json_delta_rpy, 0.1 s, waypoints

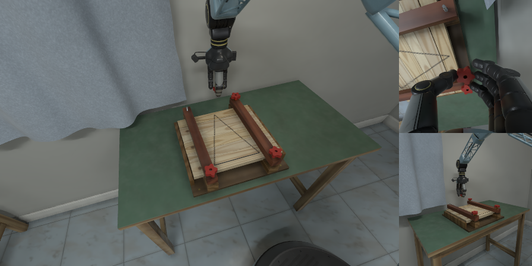R 850 -83 935, 0 0 -100, 82 -57 0, 34, tips 0 -28 176, 30 22 177, 0 29 179, -30 21 177. Base. Camera 330 337 1385, 58 -34 -74, -56 -83 -5

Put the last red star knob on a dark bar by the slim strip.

{"arm": {"position": {"x": 32.9, "y": 127.2, "z": 0.9}, "rotation": {"roll": 0.4, "pitch": 0.3, "yaw": 19.1}, "grip": 0.13, "thumb": {"thumb_x": 0.0, "thumb_y": 5.1, "thumb_z": -1.5}, "index": {"index_x": 0.0, "index_y": 0.4, "index_z": 0.1}, "middle": {"middle_x": 0.0, "middle_y": -9.2, "middle_z": -2.2}, "ring": {"ring_x": 0.0, "ring_y": 0.1, "ring_z": -0.1}}}
